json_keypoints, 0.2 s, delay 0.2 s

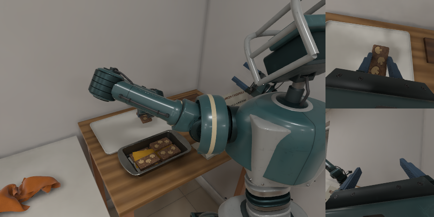R 417 5 322, 45 77 46, 75 -60 28, 110. L 415 444 87, 58 33 -75, 46 -89 -4, 42. Base. Camera -475 356 678, 85 0 -53, 1 -100 2
{"right": {"points": [363.3, -87.9, 266.9, 368.0, 43.5, 303.5, 465.6, -34.3, 339.5]}, "left": {"points": [345.8, 405.1, 176.5, 429.3, 416.5, 85.6, 400.8, 472.0, 87.8]}, "base": [0.0, 0.0, 0.000]}

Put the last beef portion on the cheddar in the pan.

{"right": {"points": [363.3, -88.3, 266.6, 368.3, 43.0, 303.2, 465.9, -35.0, 339.1]}, "left": {"points": [296.0, 426.0, 177.0, 378.5, 414.2, 85.8, 368.3, 471.6, 87.8]}, "base": [-0.1, 0.0, 0.000]}
